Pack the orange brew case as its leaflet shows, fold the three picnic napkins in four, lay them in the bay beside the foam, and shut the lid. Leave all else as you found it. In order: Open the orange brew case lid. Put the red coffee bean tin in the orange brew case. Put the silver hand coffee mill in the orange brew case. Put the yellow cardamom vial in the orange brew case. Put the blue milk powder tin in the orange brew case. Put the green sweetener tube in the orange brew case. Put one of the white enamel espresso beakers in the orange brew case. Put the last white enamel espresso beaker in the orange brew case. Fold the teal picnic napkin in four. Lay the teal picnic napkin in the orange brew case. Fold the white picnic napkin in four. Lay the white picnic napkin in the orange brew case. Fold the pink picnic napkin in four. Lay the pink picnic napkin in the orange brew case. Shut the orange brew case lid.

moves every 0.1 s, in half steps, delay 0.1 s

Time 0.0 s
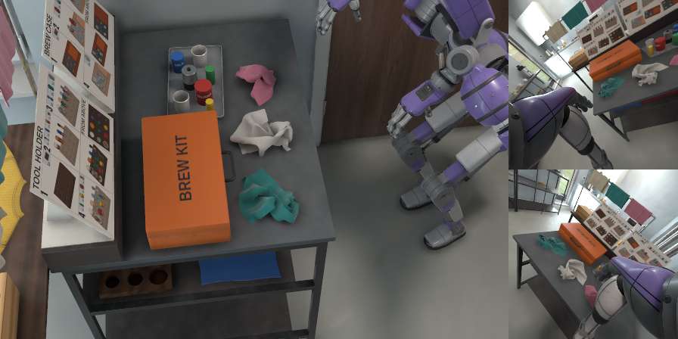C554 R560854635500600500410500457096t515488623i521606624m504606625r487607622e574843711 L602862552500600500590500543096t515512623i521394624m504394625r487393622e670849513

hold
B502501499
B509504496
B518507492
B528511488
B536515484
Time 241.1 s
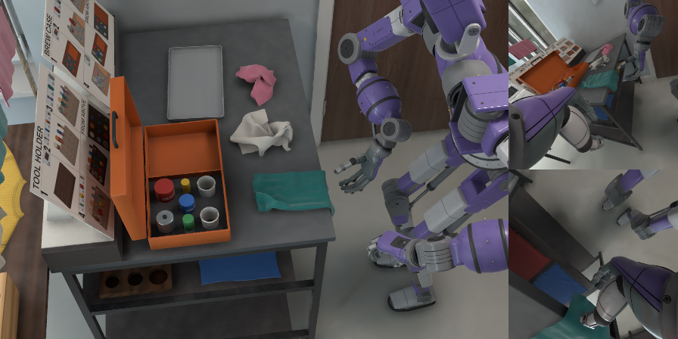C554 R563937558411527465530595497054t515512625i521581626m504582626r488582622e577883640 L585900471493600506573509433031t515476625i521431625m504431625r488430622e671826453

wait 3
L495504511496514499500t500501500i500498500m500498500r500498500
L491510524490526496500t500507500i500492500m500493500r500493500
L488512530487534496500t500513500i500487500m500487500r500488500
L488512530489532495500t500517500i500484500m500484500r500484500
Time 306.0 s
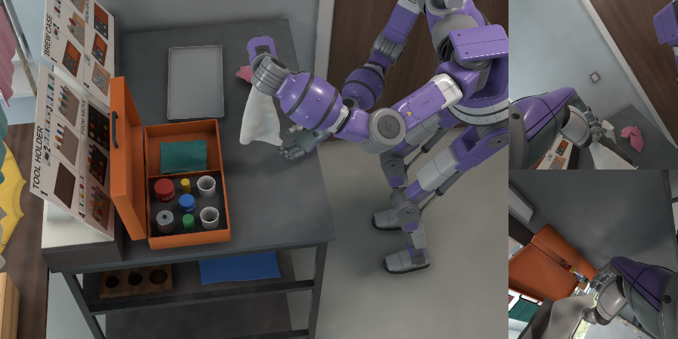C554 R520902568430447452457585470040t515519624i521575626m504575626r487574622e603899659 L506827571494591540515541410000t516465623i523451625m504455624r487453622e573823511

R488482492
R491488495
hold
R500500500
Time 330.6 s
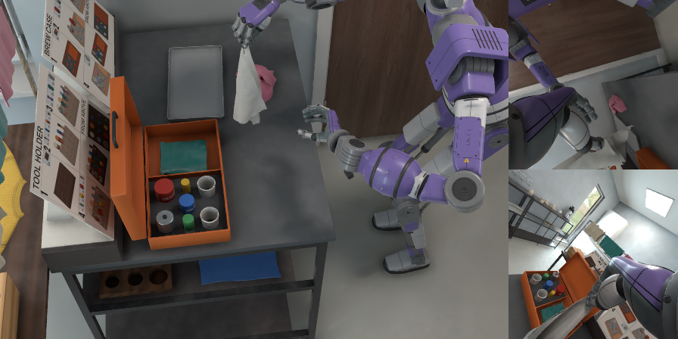C554 R495829590465593488428466440000t515540625i517552626m504546625r487547621e546846660 L532884567416538539458500409035t515478624i521428626m504428625r487428622e625857492

R504500493500526500500e493476499 L472500509500496497500
R503500494501528501500e494476495 L471498511497496497500
R504498493501526501500e493474490 L472498509497494497500
R505500491500526500500e493470490 L472500509
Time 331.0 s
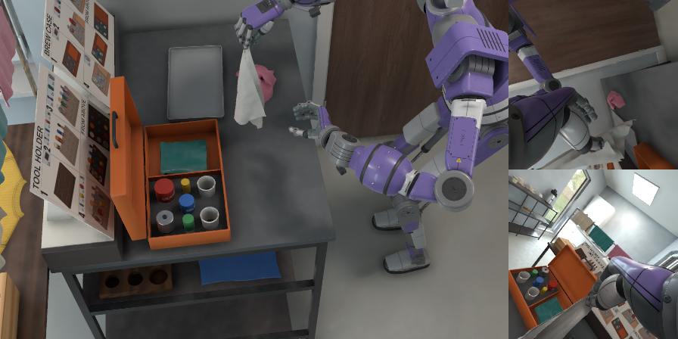C554 R495829589463593495419465453000t516540625i517552626m504545625r487547621e545841659 L527884569416540536461500408035t515478624i521428626m504428625r487428622e620859493

R504500493500528500500e493466493 L471500508500496497500
R504498493500528500500e493462490 L469498510500496497500
R504502493501526499500e494464486 L472500509498496496500
R504500493500524500500e495464487 L473498508499496499500
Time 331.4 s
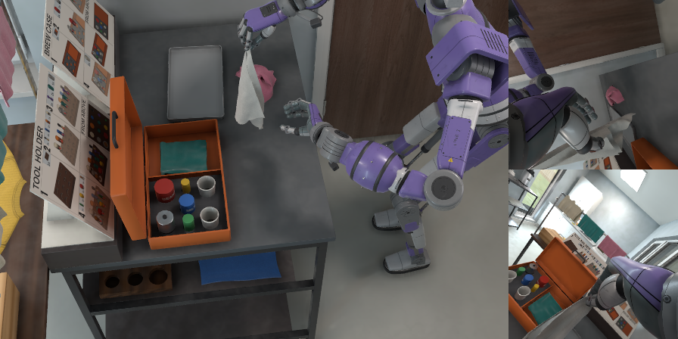C554 R496829588463593502411466470000t516540625i517552626m504545625r487547621e543834657 L521884571416542534463500407035t515478624i521428626m504428625r487428622e614861496

R501498496500516500500e497474492 L483498506499496499500
R501500499500506500500
R500500500
hold
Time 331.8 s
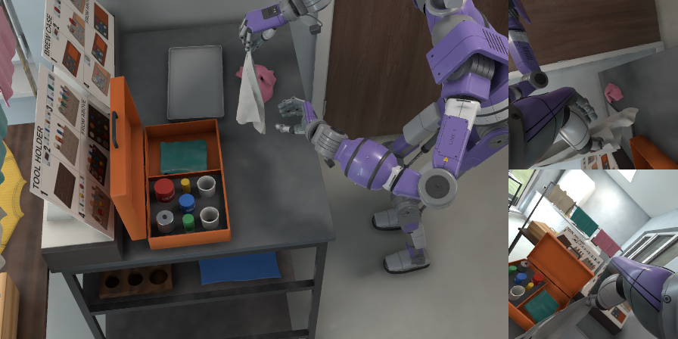C554 R496829587463593505409465477000t516540625i517552626m504545624r487547621e543831656 L518884571415543532465500406035t515478624i521428626m504428625r487428622e612861496

hold
R500500500 L499500499
hold
hold
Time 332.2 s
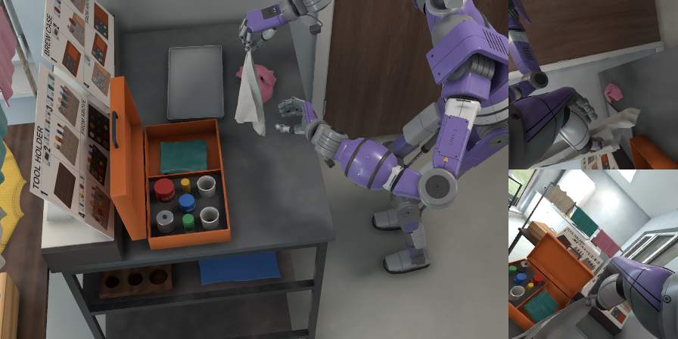C554 R496829587463593505409465476000t516540625i517552626m504545624r487547621e543831656 L518884571415543532465500406035t515478624i521428626m504428625r487428622e612861496

hold
hold
hold
hold
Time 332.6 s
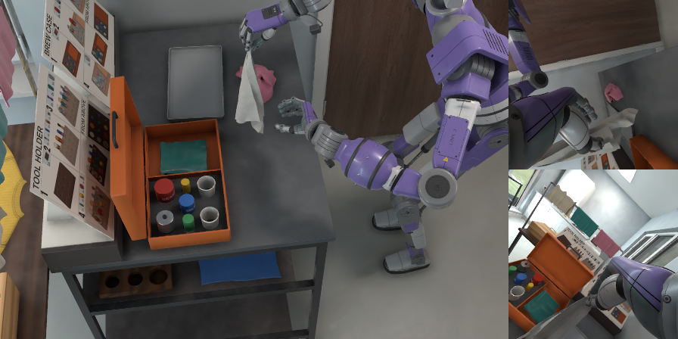C554 R496829587463593505409465476000t516540625i517552626m504545624r487547621e543831656 L518884571415543532465500406035t515478624i521428626m504428625r487428622e612861496

hold
hold
hold
hold
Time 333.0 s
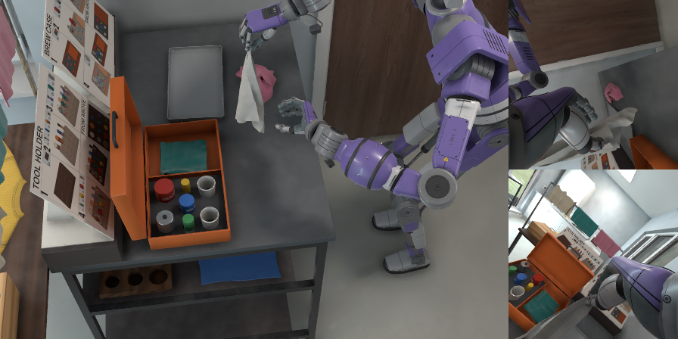C554 R496829587463593505409465476000t516540625i517552626m504545624r487547621e543831656 L518884571415543532465500406035t515478624i521428626m504428625r487428622e612861496

hold
hold
hold
hold
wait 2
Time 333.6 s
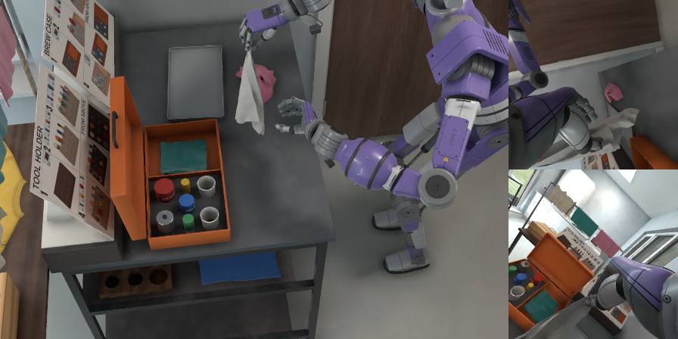C554 R496829587463593505409465476000t516540625i517552626m504545624r487547621e543831656 L518884571415543532465500406035t515478624i521428626m504428625r487428622e612861496

hold
hold
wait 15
L487504496500508500500t500497500i500504500m500503500r500504500
L474510492500516500500t500495500i500506500m500505500r500506500
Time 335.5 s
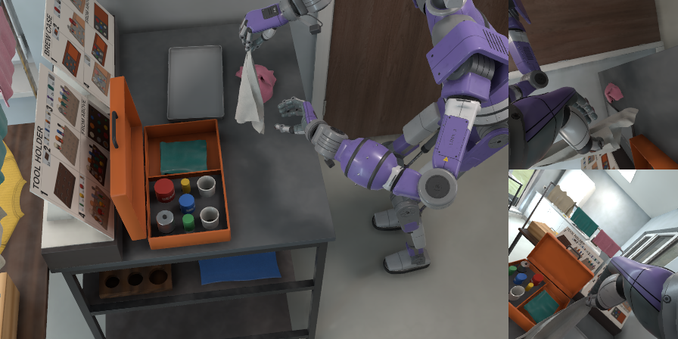C554 R496829587463593505409465476000t516540625i517552626m504545624r487547621e543831656 L518884571415543532464500407035t515478624i521428626m504428625r487428622e611861497

L466512493500520500500r500506500
L466510493500520500500t500496500i500504500m500505500
L466510493500518500500t500501500i500501500m500499500
L467510494500518500500t500494499i500505499m500502500
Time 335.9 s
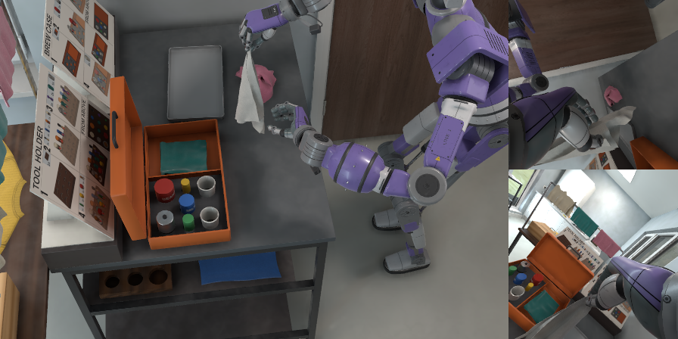C554 R496829587463593505409465476000t516540625i517552626m504545624r487547621e543831656 L512886570421542544452500413024t515473624i521435626m504434625r487434622e603865503

L473506502t500499500i500501500
L476502511500504500500t500494499i500504499
L478500515t501486496i500508498m500505499
L478500515t500499500i500501500m500501500e476494514
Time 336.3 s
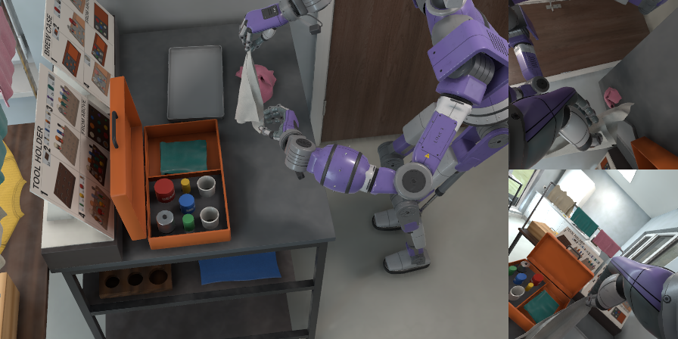C554 R496829587463593505409465476000t516540625i517552626m504545624r487547621e543831656 L505888571424542550446500416014t515467623i521440625m504436625r487435622e597866507

L478500515t500504501i500496501
L478500515
L479500516
L479500513
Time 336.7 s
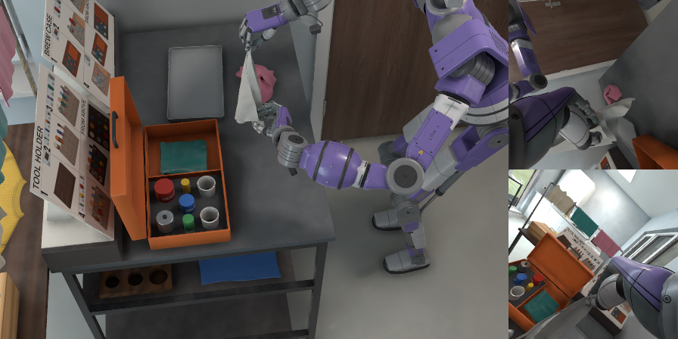C554 R496829587463593505409466476000t516540625i517552626m504545624r487547621e543831656 L501887574424542549446500416019t515470624i521436625m504436625r487435622e592865510

L486500509
hold
hold
hold
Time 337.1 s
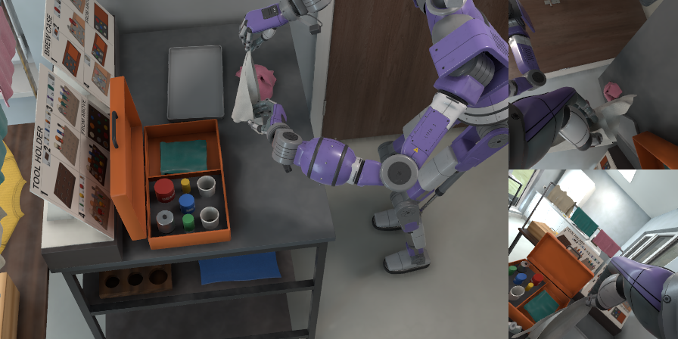C554 R496829587463593505409465476000t516540625i517552626m504545624r487547621e543831656 L499887576424542549446500416020t515470624i521436625m504436625r487435622e590865512

hold
hold
hold
hold
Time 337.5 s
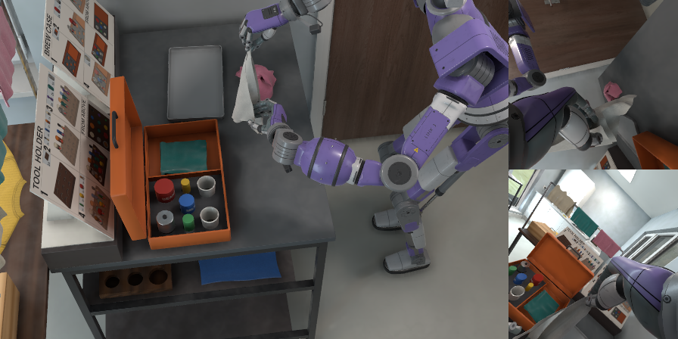C554 R496829587463593505409465476000t516540625i517552626m504545624r487547621e543831656 L499887576424542549446500416020t515470624i521436625m504436625r487435622e590866512

hold
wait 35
L491498497i500501500r500504500
L484498496t500495499i500504499m500501500r500507500
L486498498t500499500i500503500m500502500r500503500
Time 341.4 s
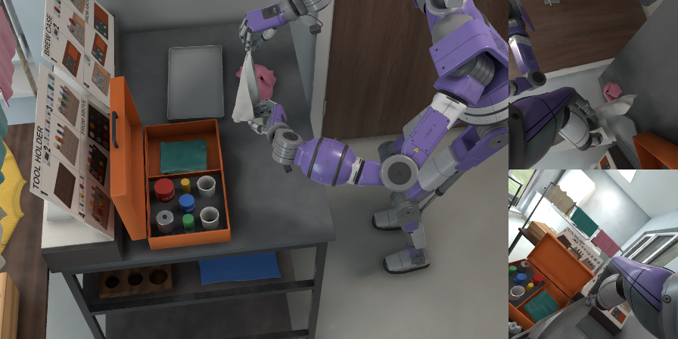C554 R496829587463593505409465476000t516540625i517552626m504545624r487547621e543831656 L498887575424542549446500416020t515470624i521436625m504436625r487436622e589865513

Lt500497500i500505500m500504500r500506499
L500498500t500498501m500504500r500506500
Li500505500m500505500
Lt500497500i500505500m500505500r501505500
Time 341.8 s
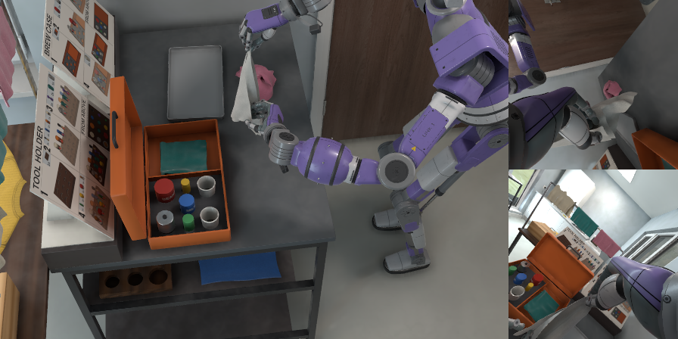C554 R496829587463593505409465476000t516540625i517552626m504545624r487547621e543831656 L497887575424542549446500416012t515467624i521441625m504440625r487444622e589865513

Lt500496500i500505500m500505500r500506500
Lt500495500i500506500m500505500r500506500
Li500506500m500505500r500506500
Lt500495500i500506499m500505500
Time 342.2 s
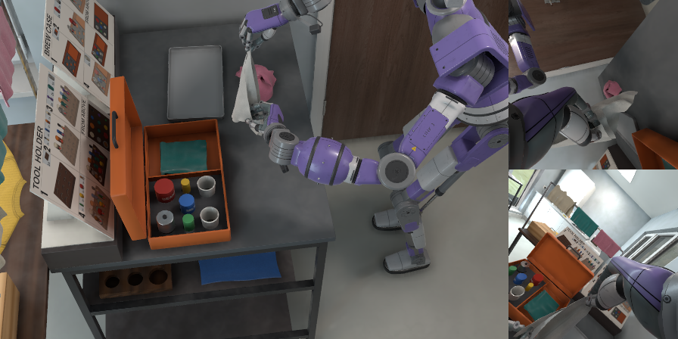C554 R496829587463593505409465476000t516540625i517552626m504545624r487547621e543831656 L497887575424542549446500416001t515463624i521447626m504446625r487450622e589865513

Lt500495500i500505498m500505500
Lt500493500m500505500
Lt500493498i499505498m500502499
Lt502484495i499508497m500504498
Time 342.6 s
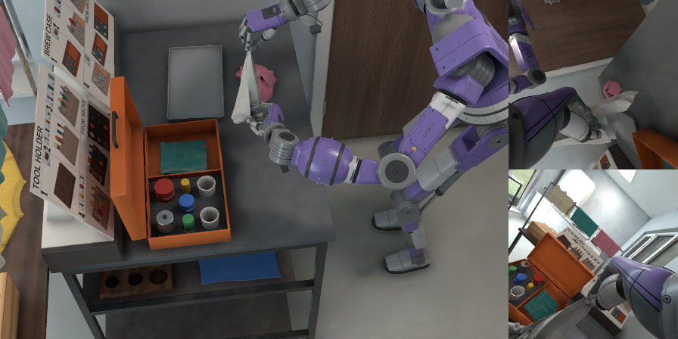C554 R496829587463593505409465476000t516540625i517552626m504545624r487547621e543831656 L497887575424542549446500416000t514463626i521452625m504451626r487453622e589865513

Lt503476490i498511495m501507496
Lt504473490i498512495
Lt504475490
hold
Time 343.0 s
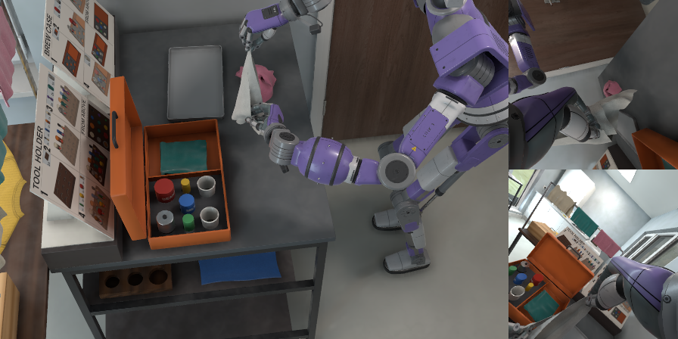C554 R496829587463593505409465476000t516540625i517552626m504545624r487547621e543831656 L497887575424542549446500416000t514460625i521452625m504450626r487453622e589865513

hold
hold
hold
hold
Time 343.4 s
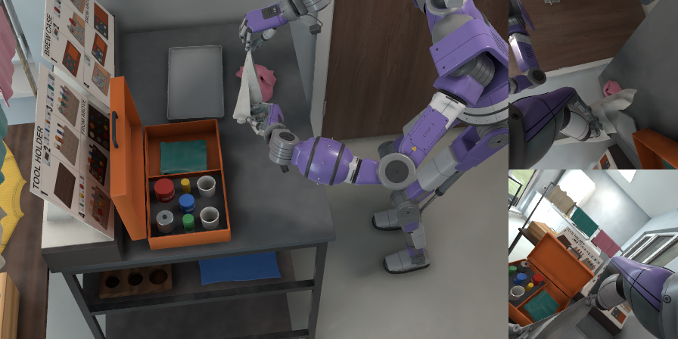C554 R496829587463593505409465476000t516540625i517552626m504545624r487547621e543831656 L497887575424542549446500416000t514460625i524453625m504451626r487453622e589865513

hold
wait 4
R500502497499496499500 L510498498500498494500
R500502494500492497500e499494510 L520494499500494492500
R498504493500490497500 L527492498500492489500
